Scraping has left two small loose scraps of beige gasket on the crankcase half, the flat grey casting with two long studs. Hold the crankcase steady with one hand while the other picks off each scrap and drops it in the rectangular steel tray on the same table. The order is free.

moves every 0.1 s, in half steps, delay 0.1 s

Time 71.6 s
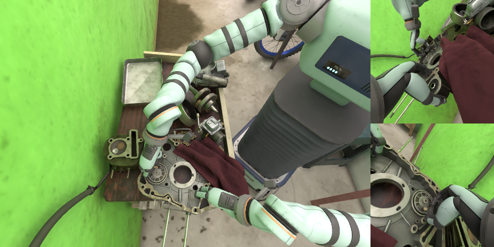C562 R480642290502600503446504416001t515529590i515550592m505537562e516611377 L523643267484599506592517465053t513493604i518428605m504428605e623609250

R503502503
R503508503
R502508501
R502506501
R503504500
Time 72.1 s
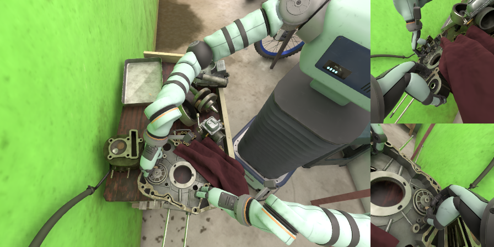C562 R480644290502600503446504416002t515529591i515550592m505537562e516612377 L523643267484599506592517465053t513493604i518428605m504428605e623609250

R503502500
hold
hold
R502498504500502500500
Re505510494
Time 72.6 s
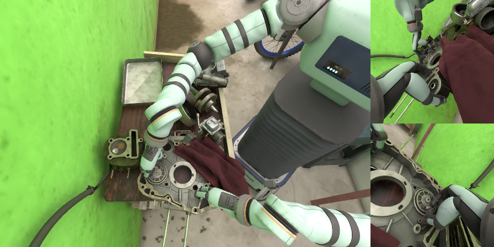C562 R480645289502600503446503416001t515529591i515550592m505536562e516612377 L523643267484599506592517465053t513493604i518428605m503428605e623609250

R502498504500502500500m500500501
hold
hold
R502500501
